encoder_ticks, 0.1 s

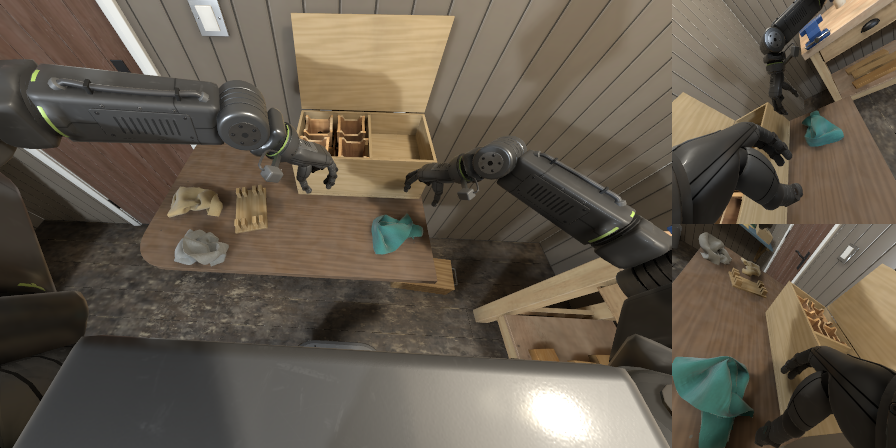R joints 55 58 -61 103 80 -56 -14, 524 -205 146, 0 0 -100, 62 78 0, 68, tips 13 -1 105, 19 79 106, 5 80 105, -8 34 56, -18 33 50. L joints 112 45 -113 121 90 -40 15, 448 58 252, 0 0 -100, -48 88 0, 30, tips 12 -18 104, 20 -60 105, 5 -61 105, -8 -34 55, -18 -32 50. Torso joints 757. Base. Head 3 57. Camera 123 3 614, 54 3 -84, 5 -100 0
2672,2702,1353,3217,2962,1412,1890,68,13,-1,105,19,79,106,5,80,105,-8,34,56,-18,33,50,3321,2563,762,3424,3076,1592,2218,30,12,-18,104,20,-60,105,5,-61,105,-8,-34,55,-18,-32,50,757,0,0,2048,2081,2701

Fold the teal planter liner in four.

2658,2680,1346,3177,2973,1426,1837,57,13,7,105,20,75,106,5,75,105,-8,34,56,-18,33,50,3320,2563,762,3424,3076,1592,2217,30,13,-18,104,20,-60,105,5,-60,105,-8,-34,55,-17,-32,50,757,0,0,2048,2081,2701
